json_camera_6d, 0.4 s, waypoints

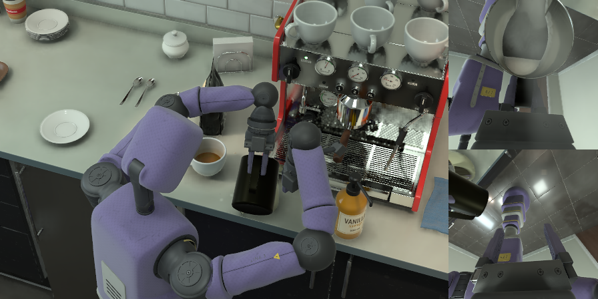R 161 102 1605, 1 71 71, 65 53 -54, 68. L 78 46 1779, -9 96 27, 98 13 -14, 20. Camera 1521, -1 -71 -71
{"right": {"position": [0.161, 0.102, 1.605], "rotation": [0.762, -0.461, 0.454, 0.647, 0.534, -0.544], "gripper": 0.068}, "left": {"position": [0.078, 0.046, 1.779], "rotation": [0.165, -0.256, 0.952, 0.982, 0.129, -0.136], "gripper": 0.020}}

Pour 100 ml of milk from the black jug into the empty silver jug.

{"right": {"position": [0.161, 0.102, 1.605], "rotation": [0.762, -0.462, 0.453, 0.647, 0.534, -0.544], "gripper": 0.068}, "left": {"position": [0.079, 0.046, 1.779], "rotation": [0.165, -0.258, 0.952, 0.982, 0.132, -0.134], "gripper": 0.000}}
